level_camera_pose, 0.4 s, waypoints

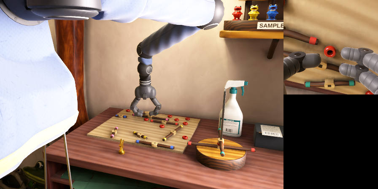R 20 481 1330, 2 99 15, -99 0 12, 31, tips 0 -28 158, 15 26 160, -15 26 160. Base. Camera 524, 0 27 96, 100 0 0
R505620582502599515401500512031t500500500i500500500m500500500 B500500500

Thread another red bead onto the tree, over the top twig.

R506626583498599511401497511031
